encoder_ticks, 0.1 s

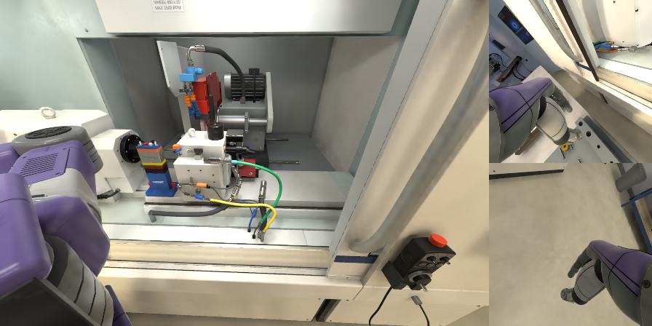R joints -26 11 12 86 -5 -51 33, 59 -372 640, -48 4 -88, 68 -62 -39, 13, tips 14 27 125, 15 67 125, 6 43 74, -10 40 66. L joints 96 70 92 111 -54 -79 -75, -220 627 1112, 0 0 -100, 32 -95 0, 22, tips 15 -20 124, 15 -72 125, 6 -43 74, -10 -40 66. Torso joints 538. Base. Head 37 31. Camera 76 54 1456, 68 52 -52, 60 -80 0
1753,2173,2187,3027,1988,1463,2425,13,14,27,125,15,67,125,6,43,74,-10,40,66,3139,2840,3093,3306,1434,1147,1192,22,15,-20,124,15,-72,125,6,-43,74,-10,-40,66,538,0,0,2048,2471,2406

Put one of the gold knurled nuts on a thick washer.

1753,2173,2187,3027,1988,1463,2426,13,15,28,124,15,66,125,6,43,74,-10,40,66,3156,2928,3144,3253,1456,1217,1174,23,15,-20,124,15,-72,125,6,-43,74,-10,-40,66,538,0,0,2048,2471,2406
